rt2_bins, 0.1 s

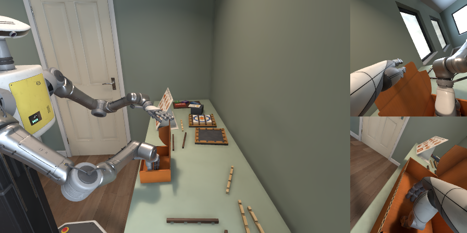R 578 96 798, 0 0 -100, 18 98 0, 48, tips 13 19 134, 25 83 135, 6 83 135, -11 84 131. L 623 181 1036, 17 -50 -85, -63 61 -49, 39, tips 31 -105 101, 29 -155 105, 5 -166 110, -19 -156 105. Base. Camera 651 -824 1524, 7 92 -39, 100 -9 -2

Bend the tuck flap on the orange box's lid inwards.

0 128 128 128 128 128 128 172 128 129 128 128 128 128 128 128 128 128 128 128 124 128 125 128 128 128 159 128 128 128 128 128 128 128 128 128 128 128 128 128 128 128
